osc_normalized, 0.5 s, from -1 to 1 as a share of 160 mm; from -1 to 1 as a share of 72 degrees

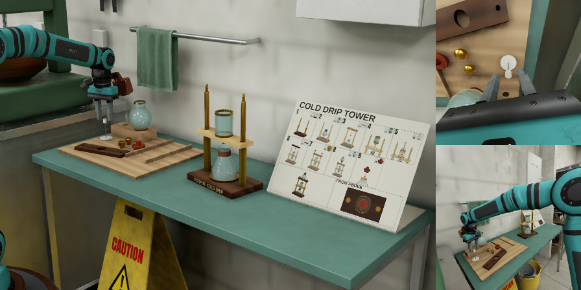R 645 294 883, 0 0 -100, -45 89 0, 40. Camera -262 -1679 1466, 56 77 -31, 81 -59 0

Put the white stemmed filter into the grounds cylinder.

[0.002, -0.002, -0.003, 0.000, 0.000, 0.000, 1.00]
